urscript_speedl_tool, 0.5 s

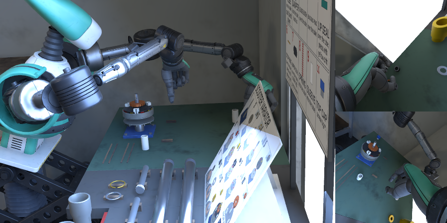R -19 453 1477, 0 100 -1, 8 1 100, 8, tips 15 30 124, 15 63 126, 7 44 74, -10 40 66, -22 39 60. L 257 567 1592, -8 99 -13, -89 -1 45, 19, tips 17 -23 106, 17 -71 108, 6 -44 74, -10 -40 66, -22 -39 60. Base. Camera 626, -2 32 95, 100 7 0

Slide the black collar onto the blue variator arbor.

speedl(in_tool([0.000, 0.000, 0.000, 0.00, 0.00, 0.00]), a=5) # right
rq_move(234) # right
set_thumb([0.000, 0.000, 0.000]) # right
set_index([0.000, 0.000, 0.000]) # right
set_middle([0.000, 0.000, 0.000]) # right
set_ring([0.000, 0.000, 0.000]) # right
set_little([0.000, 0.000, 0.000]) # right
speedl(in_tool([-0.016, -0.046, 0.009, 0.05, -0.01, -0.20]), a=5) # left
rq_move(204) # left
set_thumb([0.000, 0.000, 0.000]) # left
set_index([0.000, 0.000, 0.000]) # left
set_middle([0.000, 0.000, 0.000]) # left
set_ring([0.000, 0.000, 0.000]) # left
set_little([0.000, 0.000, 0.000]) # left
set_base([-0.001, 0.000, 0.000])
